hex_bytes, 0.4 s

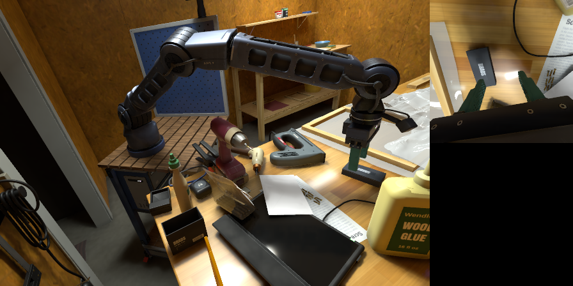R 346 390 495, 2 100 -2, -72 0 -69, 63. Camera 1396, -7 49 87, 99 14 0

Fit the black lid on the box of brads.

84F6698778017DF8326D8
